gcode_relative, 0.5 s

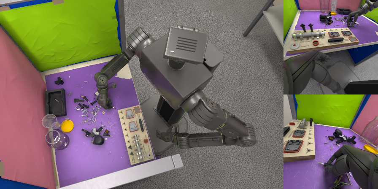R 298 -192 17, -23 37 -90, 85 52 0, 1, tips 13 29 105, 14 48 106, 5 37 59, -9 34 53, -18 33 48. L 120 127 41, -48 -49 -73, -88 30 38, 81, tips 13 10 103, 18 -89 104, 3 -90 105, -11 -90 102, -24 -88 86. Base. Camera 457 249 1385, -25 -26 -93, -79 61 4

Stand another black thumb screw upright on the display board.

T1 G91 G1 X-0.1 Y0.7 Z19.1 A0.0 B0.0 C0.0 S0.0
T1 M100 (thumb) 0.4 -1.8 0.9
T1 M100 (index) 0.0 1.1 1.3
T1 M100 (middle) 0.0 0.0 -1.3
T1 M100 (ring) 0.1 0.9 -2.0
T1 M100 (little) 0.0 0.0 -1.5
